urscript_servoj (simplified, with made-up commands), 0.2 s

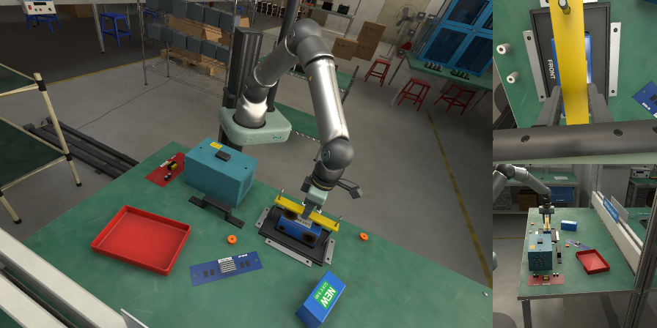R joints 4 39 -1 87 0 54 -47, 619 -51 125, 0 0 -100, 67 -74 0, 31. Torso joints 510. Base. Camera 949 -491 662, -67 39 -63, 37 91 17
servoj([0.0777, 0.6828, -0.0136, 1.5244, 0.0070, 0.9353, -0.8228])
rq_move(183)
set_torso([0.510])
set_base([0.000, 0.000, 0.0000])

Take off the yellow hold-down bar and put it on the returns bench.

servoj([0.0786, 0.6485, -0.0124, 1.5024, 0.0054, 0.9902, -0.8218])
rq_move(255)
